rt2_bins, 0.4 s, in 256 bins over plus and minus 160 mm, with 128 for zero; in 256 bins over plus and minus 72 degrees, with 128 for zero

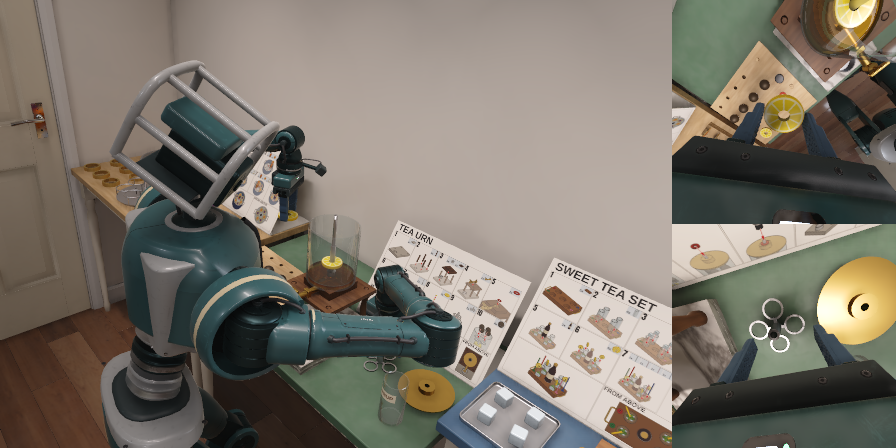R 483 -66 77, 14 4 -99, 21 -98 -1, 80. L 368 287 310, 1 0 -100, -74 -67 -1, 54. Base. Camera -192 -808 907, 49 74 -45, 85 -52 7

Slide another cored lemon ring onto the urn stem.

0 128 128 128 128 128 128 71 146 71 174 128 128 113 133 128 128 128
